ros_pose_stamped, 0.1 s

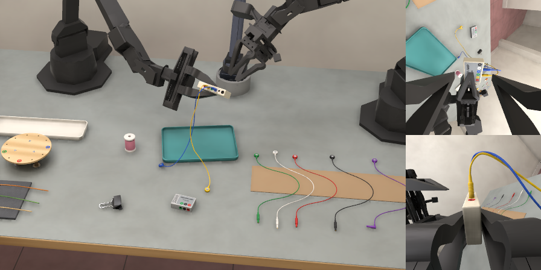R 340 18 202, 26 96 -4, 62 -20 -76, 14. L 321 63 245, 51 -54 -67, 72 -16 68, 56. Camera 1563 288 1005, -78 -19 -60, -24 97 1
right_pose: {position: {x: 0.3401, y: 0.0184, z: 0.2024}, orientation: {x: -0.703, y: -0.157, z: -0.324, w: 0.613}}
right_gripper: {position: 0.0138}
left_pose: {position: {x: 0.3210, y: 0.0634, z: 0.2455}, orientation: {x: 0.758, y: 0.507, z: 0.068, w: 0.403}}
left_gripper: {position: 0.0556}

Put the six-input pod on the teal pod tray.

right_gripper: {position: 0.0038}
left_pose: {position: {x: 0.3210, y: 0.0634, z: 0.2455}, orientation: {x: 0.759, y: 0.506, z: 0.067, w: 0.404}}
left_gripper: {position: 0.0555}
